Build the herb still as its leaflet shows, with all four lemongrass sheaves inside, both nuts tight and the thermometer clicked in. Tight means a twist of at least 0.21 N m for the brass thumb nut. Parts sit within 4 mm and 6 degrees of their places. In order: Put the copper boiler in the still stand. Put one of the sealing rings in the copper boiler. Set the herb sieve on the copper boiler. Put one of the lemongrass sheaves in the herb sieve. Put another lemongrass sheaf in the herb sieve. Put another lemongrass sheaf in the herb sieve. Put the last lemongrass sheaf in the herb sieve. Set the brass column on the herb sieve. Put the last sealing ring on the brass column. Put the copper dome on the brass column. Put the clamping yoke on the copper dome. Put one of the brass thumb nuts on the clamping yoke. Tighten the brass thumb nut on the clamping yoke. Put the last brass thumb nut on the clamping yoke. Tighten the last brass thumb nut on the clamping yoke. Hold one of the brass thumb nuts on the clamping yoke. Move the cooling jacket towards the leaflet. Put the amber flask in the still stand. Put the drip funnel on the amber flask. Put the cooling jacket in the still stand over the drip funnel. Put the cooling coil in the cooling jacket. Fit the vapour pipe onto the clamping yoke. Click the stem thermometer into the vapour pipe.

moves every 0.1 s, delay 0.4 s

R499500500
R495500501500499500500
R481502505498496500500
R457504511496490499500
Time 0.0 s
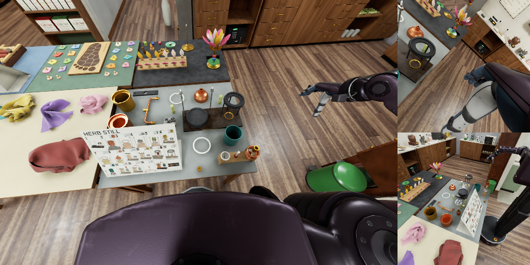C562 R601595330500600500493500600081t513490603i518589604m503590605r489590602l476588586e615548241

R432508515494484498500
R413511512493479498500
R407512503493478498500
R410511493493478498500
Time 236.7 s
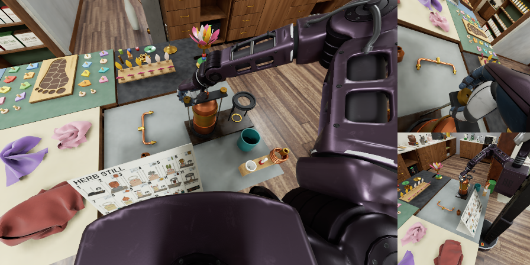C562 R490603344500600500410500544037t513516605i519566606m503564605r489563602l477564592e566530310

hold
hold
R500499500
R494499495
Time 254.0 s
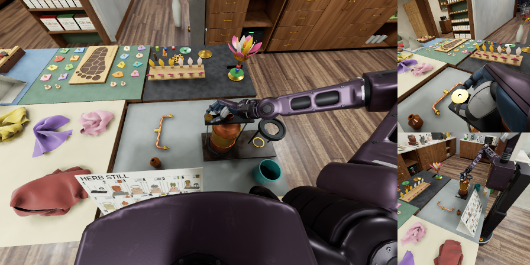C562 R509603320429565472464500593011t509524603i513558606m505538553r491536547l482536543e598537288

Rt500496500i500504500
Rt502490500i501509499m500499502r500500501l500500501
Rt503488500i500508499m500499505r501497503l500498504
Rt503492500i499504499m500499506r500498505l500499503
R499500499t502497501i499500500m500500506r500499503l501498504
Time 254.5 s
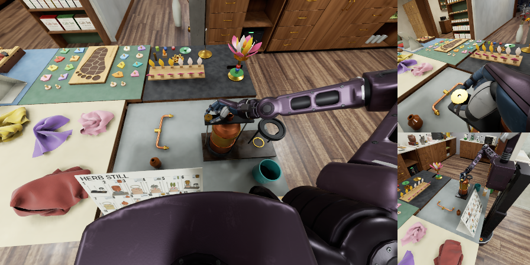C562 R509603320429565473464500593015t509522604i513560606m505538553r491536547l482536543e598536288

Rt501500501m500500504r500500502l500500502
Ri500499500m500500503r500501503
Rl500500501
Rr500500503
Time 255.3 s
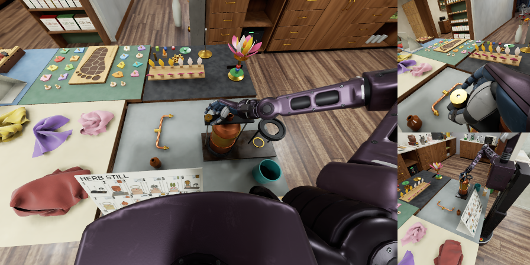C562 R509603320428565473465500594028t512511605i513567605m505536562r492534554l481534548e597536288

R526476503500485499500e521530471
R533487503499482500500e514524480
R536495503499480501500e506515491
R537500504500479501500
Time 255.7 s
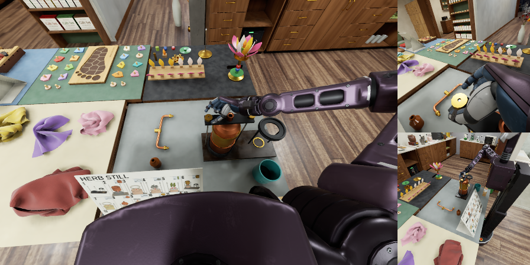C562 R510598320430564470461500592028t512511605i513567605m505536562r492534555l482534549e601538284

R537502505500479501500
R537503504500479500500
R538503504500479500500
R535506504499481500500
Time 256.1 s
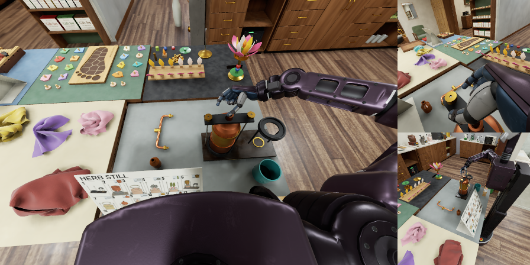C562 R523591321439565454440501580028t512511605i513568605m505536562r492534555l481534549e606547276

R529511503499484499500
R519512501500488499500
R508508500
hold
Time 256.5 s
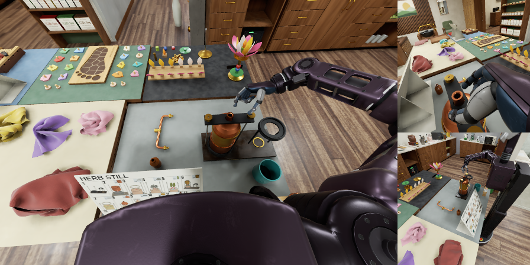C562 R540592323454564439419499559028t512511605i513568605m505536562r492534555l481534549e605549278

hold
R499500499
R499503499
R499511499500500499500
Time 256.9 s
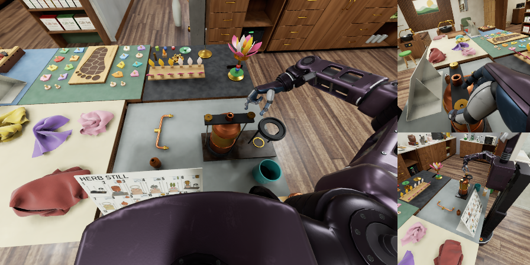C562 R550596323465564431411499545028t512511605i513568605m505536562r492534555l481534549e602551283

R498517499e497503504
R499517499500499499500
R499512499
hold
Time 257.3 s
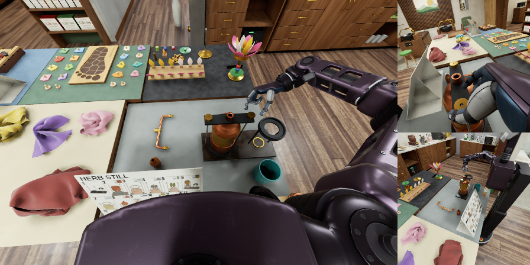C562 R550597323466564431410500545028t512511605i513568605m505536562r492534555l481534549e602552283

R499501499
hold
hold
Rt501505500i500495500l501499501
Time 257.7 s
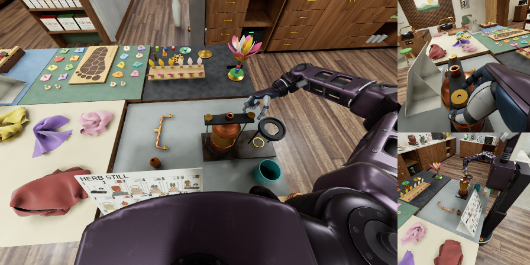C562 R550603323467564431410501544028t512511605i513568605m505536562r492534555l481534549e600553285

hold
Rt500505500i500495500
Rt500505500i500495500
Rt500504500i500495500
Rt500504500i500495500
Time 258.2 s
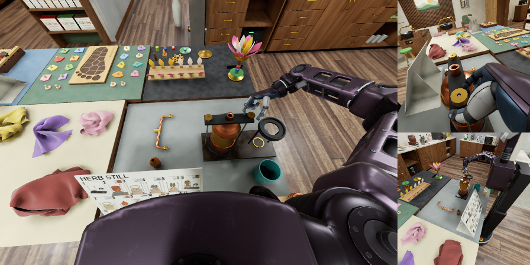C562 R550603323467564431410501544025t513514605i513565605m505536562r492534555l482533550e600553285

Rt500505500i500499500
Rt500505500
Rt500505499i500493499
Rt501518494i502479493m500500498r500500498l500500498
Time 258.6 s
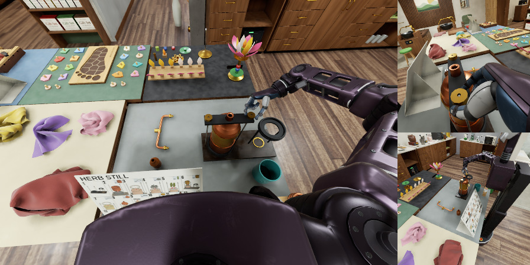C562 R550603323467564431410501544016t513519605i513560606m505536562r492534555l482533550e600553285

Rt503529487i505468486m500500497
Rt504534484i507464482r500500497l501500498
Rt505534484m500500497l501500498
Rr500500498
Rm500500497r500500498l500500498
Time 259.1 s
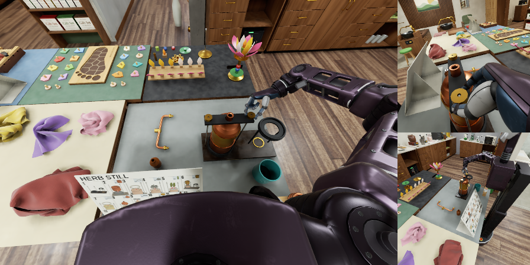C562 R550603323467564431410501544013t512522604i512558605m505536561r492534554l482533549e601553285

Rr500500498l500500498
R499499500500503500500
R500499500500507500500m500500498r500500498l500501498
R500499499500510500500
R500499499500512500500
R500499499501512500500t506533484m500501498r500501499l500501499
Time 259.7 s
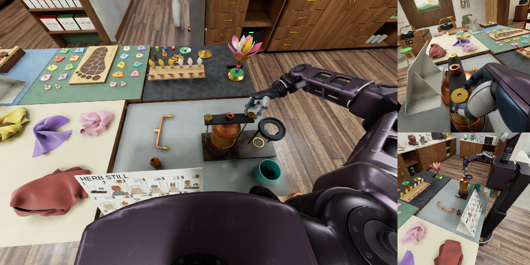C562 R550603323467564431410501544011t512523604i513558605m505537556r492533550l482533546e601553284

R500500499501512500500
R501500499500512500500
R501499499500512500500
R500499499500511500500r500501499l500501499
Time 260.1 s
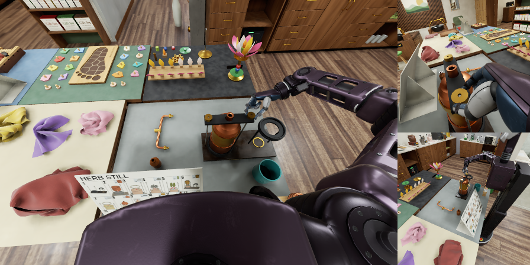C562 R550603323459564435416501554012t511523604i513558605m505537555r492533549l482534544e603553280

hold
hold
hold
R500500500501506500500
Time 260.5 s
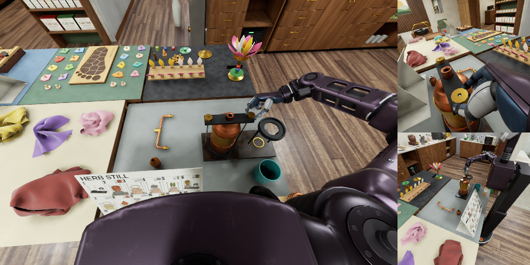C562 R550603323449565443426501567012t511523604i513558605m505538553r492534548l482534543e607553274

R500500500501511500500t508532485r499501500
R500500499501513500500
R500500499500513501500
R500500500500513501500t510532485
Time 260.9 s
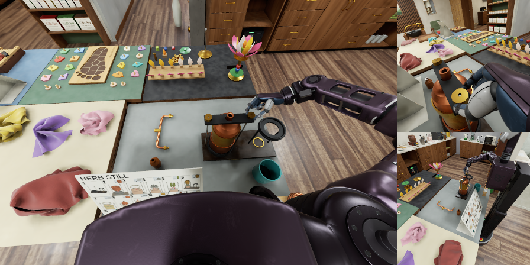C562 R550603323446565446429501571012t510524604i513558605m505538553r492535547l482535542e609552271

R498500498500512501500
R497500496500512500500
R497500496500511500500
R497500496500507500500
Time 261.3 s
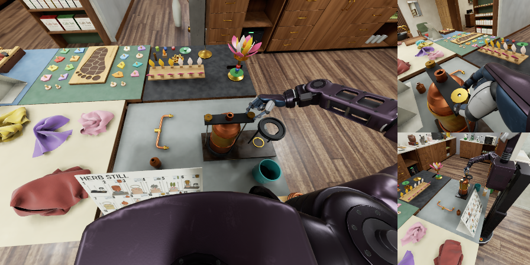C562 R550603323438565456443501582011t511524604i513557605m505538553r491536547l482535542e611552265

R496500497
hold
hold
Rt506518495i503482494
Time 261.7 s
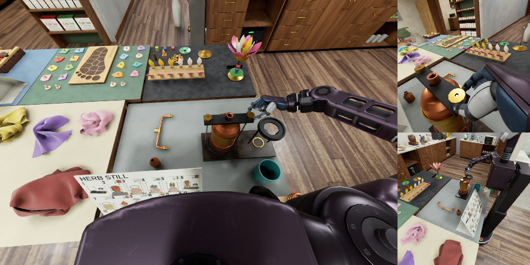C562 R550603323432565466456501590011t510524603i513556605m505538553r491536547l482535542e612551259

Rt500499500i500499500
Rt500498500i500502500
Rt500496500i499503500
Rt501490500i500509500m500499502r500500501l500500501
Rt502489500i500510499m500500505r500499504l501498503
Rt502490501i500506500m500500505r500499503l500499503
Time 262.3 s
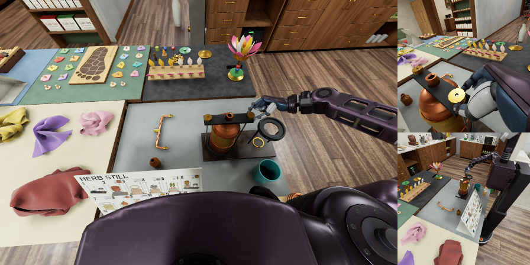C562 R550603323431565467457501590013t510522604i513558606m505538553r491536547l482535542e612551259

Rt502497501i500501500m500500505r500499505l500498505
Rt501501500m500500504r500499504l500499503
Rm500499504r500499504l500500502
Ri500499500r500500502l501500501
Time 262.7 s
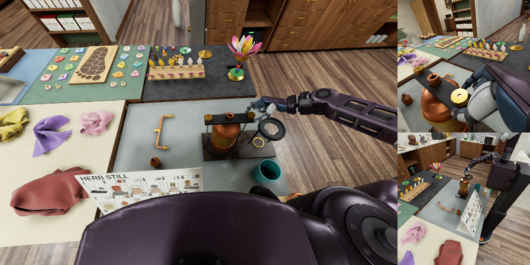C562 R550603323431565467457501590028t511512604i513567605m505537556r491535550l482534544e613551259

Rm500500501r500500501l501500501
hold
R499499500500496500500l500500501
R498499502500489500500
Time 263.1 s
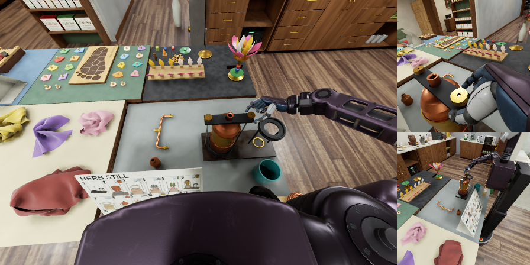C562 R550603323431565467457501590027t513512604i513567605m505536562r491534555l482533548e613551259

R497499503501484501500
R496499503500482500500e491501526
R497499502500482500500e490499526
R497499501500481500500
R497500500500481500500
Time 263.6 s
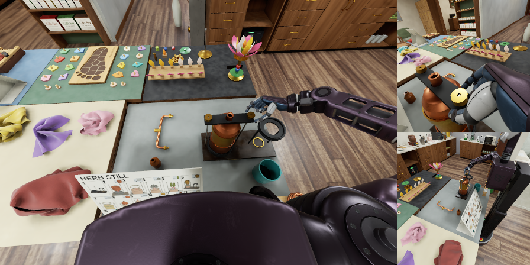C562 R550603323435565461449500586027t513512604i513567605m505537562r491534555l482533549e611552264

R497500501500481499500
R497500501500482499500
R497500501500482500500
R497500500500485500500
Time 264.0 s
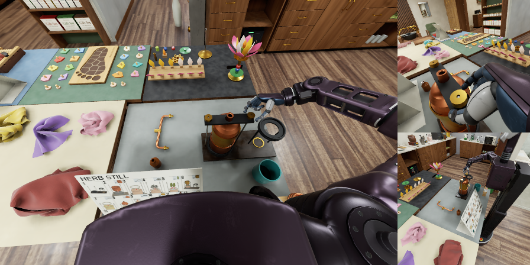C562 R550603323447564445428500569027t513512604i513567605m505537562r491534555l482533550e607553274

R498499500
hold
hold
hold
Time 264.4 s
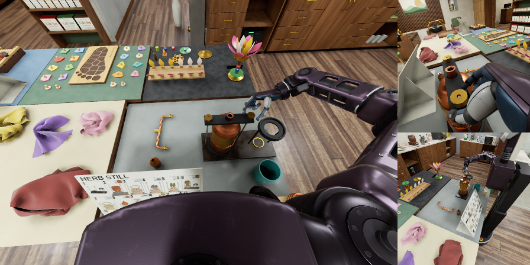C562 R549603323461564434414500551027t513512604i513567605m505537562r491534555l482533550e602554282

Rt500505501i500495500
hold
Rt500505500i500495500
Rt500505500i500494500
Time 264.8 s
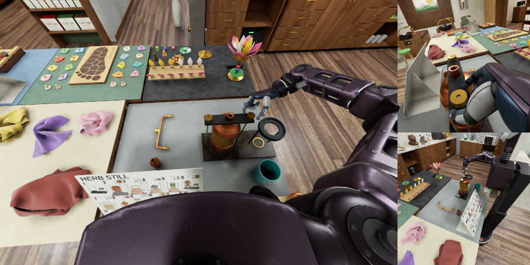C562 R549603323466564432411500545027t513512604i513567605m505537562r491534555l482533550e601554284

Rt500505500i500494500
Rt500504500i500494500
Rt500505500i500498500
Rt500508498i501491498
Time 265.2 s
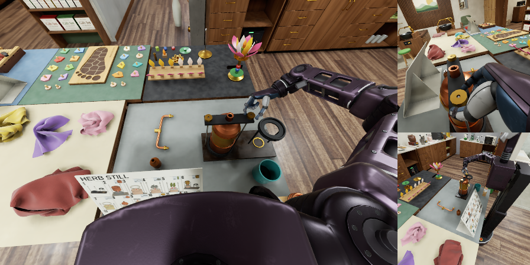C562 R549603323466564432411500545020t513517605i513561606m505537562r491534555l482533550e601554284

Rt502521493i503478492m500500498r500500498l501500499
Rt504532486i506467484m500500497l501500498
Rt504534484i507466482r500500497
Rt504535484i507465482m500500497l500500498
Rr500500498l500500498
Rm500500497r500500498
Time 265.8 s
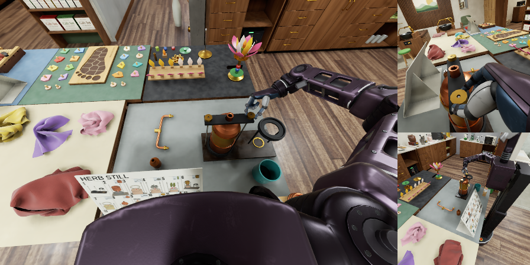C562 R549603323466564432411500545012t513522604i512556605m506537560r491534553l482533548e601554284

R499500499500502500500r500500498l500501498
R500500499500507500500
R500500499500510500500m500500498r500500498l500501498
R500500498500512500500
R500500498500512500500
R500500499500512500500t506534484m500501498r500501499l500501499
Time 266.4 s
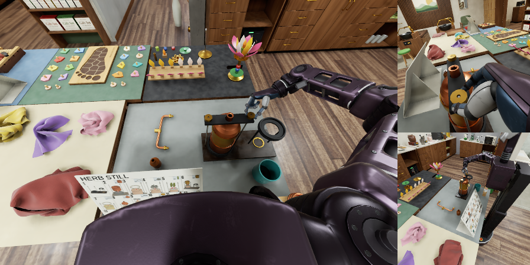C562 R549603323465564432411500546012t513522604i513556605m506537556r492534551l482534546e601554284

R500500499500512500500
R500500499501512500500
R499500499501510500500
R499500500t508532485i506464481r500501499
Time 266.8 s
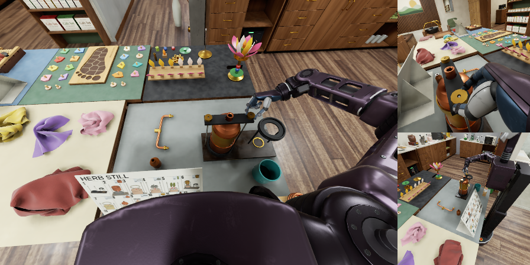C562 R550603323454564439420500560011t510523604i513557606m506537554r492534549l482535544e606553277

hold
hold
R499500500500506501500t509533485r500501499
R499500500500511501500
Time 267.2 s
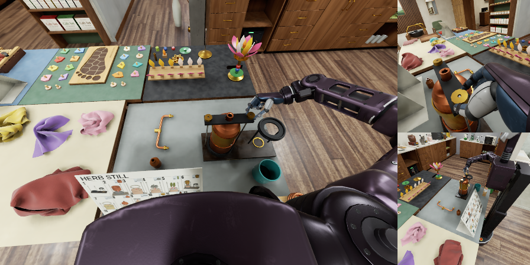C562 R550603323446565446429500571011t509524604i513557606m506538553r492535548l482535543e608553272

R500500499501513500500
R500500499501513500500t510533485
R500500500500513500500
R500500500500513501500
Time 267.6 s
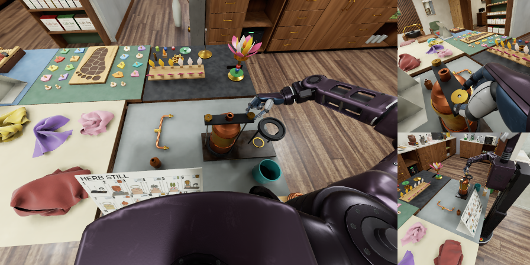C562 R550603323443564448433500574011t510524604i514557606m506538553r492536547l482535543e609553269

R500500499500513501500
R499500500501512500500t511533485i506464481
R499500500501508500500
hold
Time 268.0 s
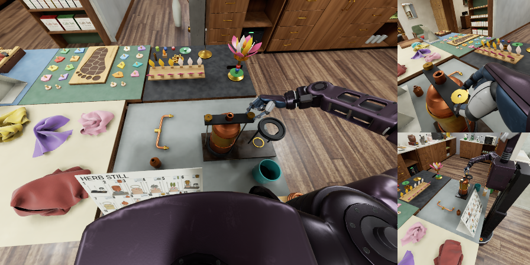C562 R550603323436565459446501584011t509524604i514557606m506538553r492536547l482535543e612552263

Rt513533485
hold
Rt511526490i504471488
Rt504509498i501489497
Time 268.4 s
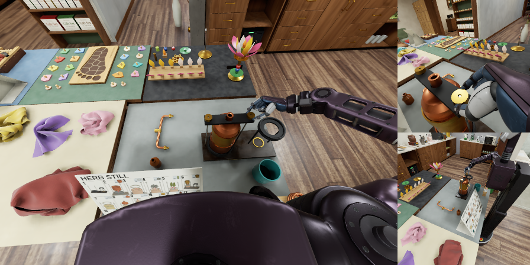C562 R550603323431565467457500590011t509524604i514558606m506538553r492536547l482535543e613552260

Rt500499500i501501500
Rt500497500i501503500
Rt500496500i500505500
Rt502489500i499510499m500499504r500499504l501498502
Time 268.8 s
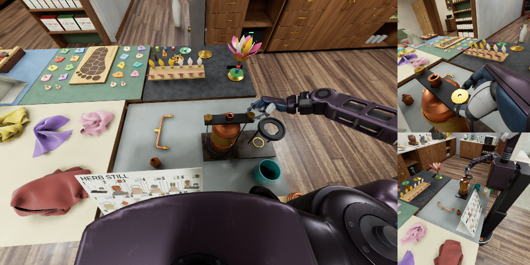C562 R550603323431565467457500590012t509524604i513558606m506538553r492536547l482535543e613552260

Rt503488500i499507499m500500505r500499503l500499502
Rt503492500i499503499m500500505r500498506l500499503
Rt502499501m500500505r500500503
Rm500499504r500500503
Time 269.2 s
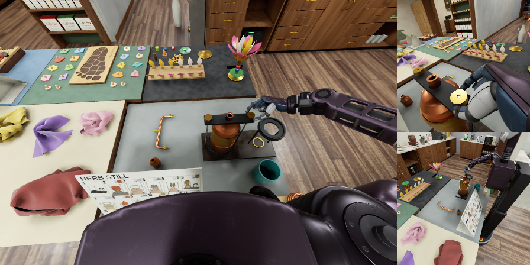C562 R550603323431564468458500591021t510517604i514564606m506537554r492536548l482535543e613552259

Rm500499503r500500502l501498503
Rt500501500
hold
R499498500r500500501l500500501
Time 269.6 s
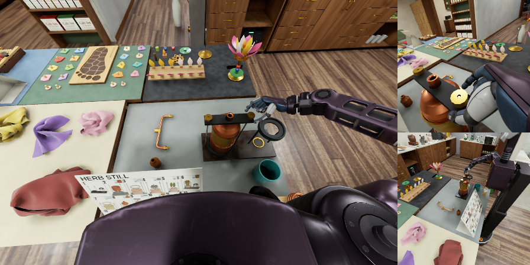C562 R550603323431564468458500591029t512510604i513567605m506537560r492535552l482534546e613552259

R499489500
R499481500r500499501
R499485499l500501501
hold
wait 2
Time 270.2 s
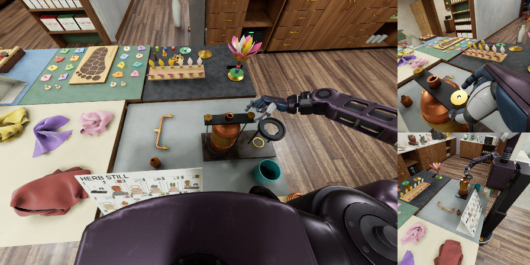C562 R550600323430564468458500591027t513512605i513567605m506536562r492534555l482532549e613551258

hold
hold
Rt500498500i500503501m499500504
Rt500491501i502510501m499502518
Rt500483500i504517500m499520535
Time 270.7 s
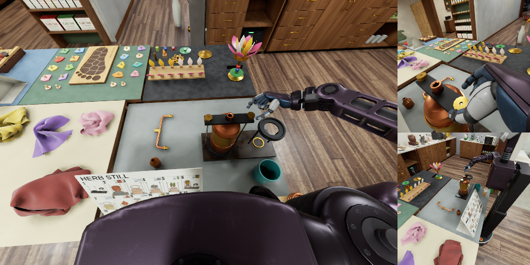C562 R550598323431564468458500591027t513512605i513567605m506536562r492533555l482533550e613551257

Rt500481499i505517499m500547537
Rt500487498i505510499m501545523
Ri503505499m501533507
Rm501515500
hold
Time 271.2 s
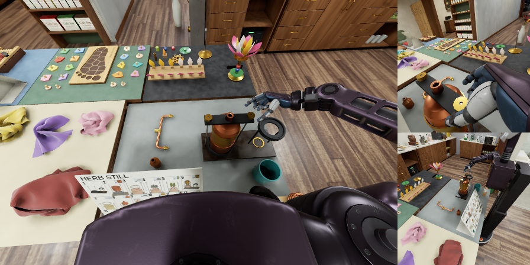C562 R550598323431564468458500591052t513499605i516581606m504546591r492533555l482533550e613551257

R499499500500499500500t500505501i500495501m500494499
R498495501500492500500t500511501i500488501m500488500
R498492501500484500500t500515501m500488500
R497491502500481500500t500512500i501493499m500488500e493497525
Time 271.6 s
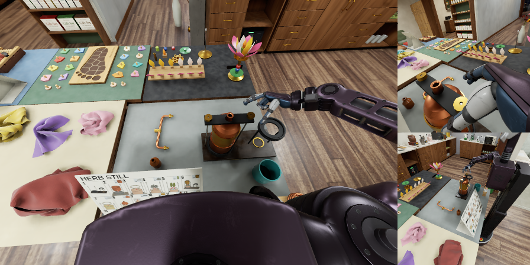C562 R550598323431564468458500591081t512490603i519588605m505589606r492533555l482533550e613551257

R497491502500480500500t500511500i501493499m500488500
R497491502500480500500t500512500i500491500m500488500
R498492501500481499500t500512500i500489500m500489500
R498494500500488500500t500505500i500489500m500495500
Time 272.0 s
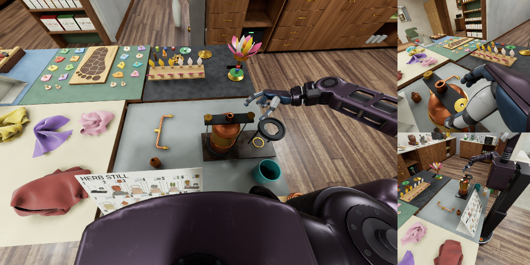C562 R550596323436564458445500584061t513503605i519576606m505577605r492533555l482533550e612551261

Rt500503500i500495500m500496500
Rt500502499i500498499m500498499
Rt501513497i499494498m500492498r500501498l500500498
Rt500504499i500496499m500498499r500501500l500500499 B499500499
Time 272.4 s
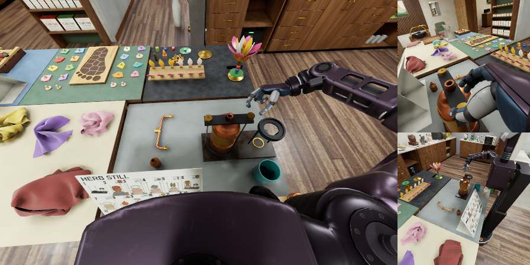C562 R550593323450565442424499565033t513517605i520563606m505562605r492533555l482533550e608550272

Rt501509498i499494499m500496499r500500499l500500499 B492502491
Rt499494501i500503501m500504501r500500501l500500501 B478505477
R499498496m500503501 B463509461
B451512449
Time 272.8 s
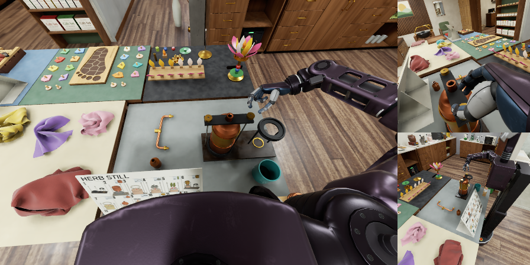C562 R550593323450564442424499565020t513525603i519557604m505556604r492534554l482533549e608551273

B445515442
B444515442
B450513447
B460510458
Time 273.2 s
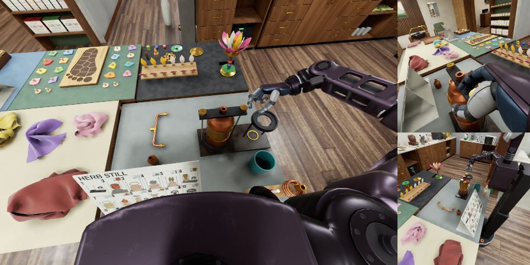C562 R550593322450564442424499565027t512520604i519560605m505559605r492534555l482533550e608550271

B473507472
B489503488
hold
hold
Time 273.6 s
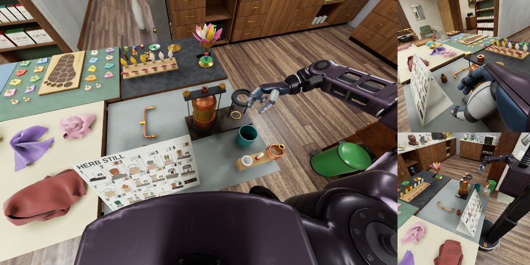C562 R550592323450565442424499565028t512519604i520560605m505559605r492534555l482533550e607551279

hold
hold
hold
hold
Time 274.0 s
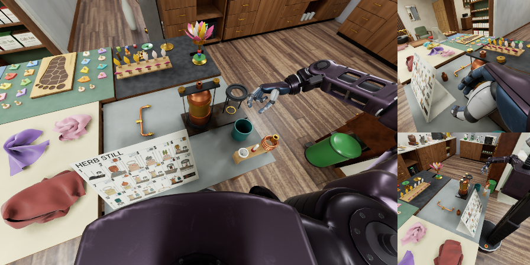C562 R550593323450564442424499565028t512519604i520560605m505559605r492534555l482533550e608551273

hold
R499502502501500499500
R499515507506500495500
R499529512511500491500
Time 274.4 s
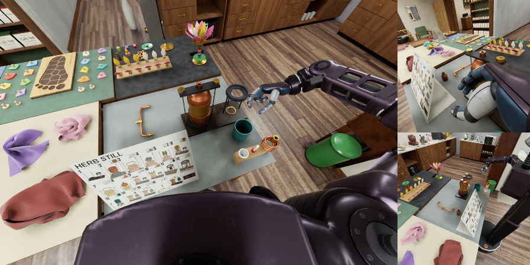C562 R550592323450564442424499565028t512519604i520560605m505559605r492534555l482533550e608551273

R499536516513500488500
R499537517514500487500
R499537517515500487500
R499537516515500488500
